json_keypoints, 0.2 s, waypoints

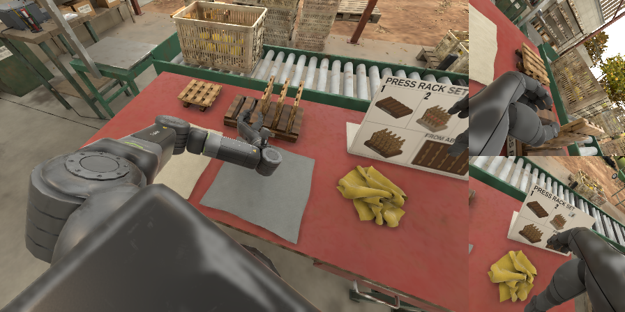R 475 -143 1182, 0 1 -100, 100 0 0, 96, tips 15 -12 123, 21 106 124, 4 106 125, -13 107 122, -28 104 102. L 523 303 947, 96 29 0, 29 -95 9, 29, tips 15 -25 124, 21 -69 125, 4 -69 125, -12 -70 122, -28 -72 109. Base. Head 37 54. Camera 60 34 1419, 45 36 -82, 60 -80 -2
{"right": {"points": [475.2, -144.0, 1301.7, 417.1, -143.0, 1181.8, 533.1, -143.1, 1181.6], "thumb": [14.9, -12.0, 123.1], "index": [21.1, 105.6, 124.2], "middle": [3.9, 106.3, 125.3], "ring": [-12.6, 106.7, 121.6], "little": [-28.2, 104.4, 102.2]}, "left": {"points": [407.7, 267.7, 946.3, 529.6, 279.2, 948.8, 515.4, 326.0, 944.2], "thumb": [14.9, -24.7, 124.0], "index": [20.7, -68.6, 125.0], "middle": [3.6, -69.0, 125.0], "ring": [-12.4, -69.7, 121.5], "little": [-27.5, -71.8, 109.2]}, "base": [0.0, 0.0, 0.000], "head": [0.650, 0.948]}

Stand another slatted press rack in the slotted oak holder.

{"right": {"points": [472.9, -136.3, 1303.4, 415.0, -136.2, 1183.3, 531.0, -136.1, 1183.4]}, "left": {"points": [405.4, 273.1, 944.9, 527.3, 284.6, 947.4, 513.1, 331.4, 942.7], "thumb": [15.0, -24.7, 124.0], "index": [20.7, -68.7, 125.0], "little": [-27.6, -71.7, 109.2]}, "base": [-13.5, 41.1, -0.003]}
